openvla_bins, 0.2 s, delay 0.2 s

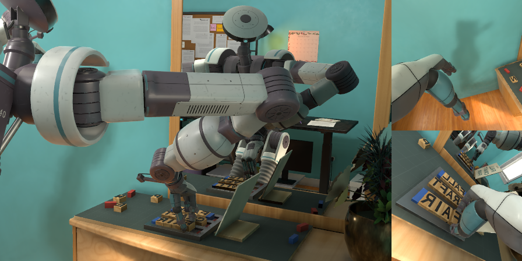R -27 311 1647, 16 98 8, 47 -15 87, 23, tips 21 28 153, 22 88 154, 9 55 79. L -601 -183 1879, -3 98 17, -25 16 -95, 119, tips 22 14 152, 30 -130 154, 6 -130 154. Camera 649, 3 -98 -17

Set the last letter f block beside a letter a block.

127 128 129 128 128 128 17 128 128 128 128 128 128 128 128 128 128 128 128 128 128 128 255 128 128 128 128 128 128 128 128 128
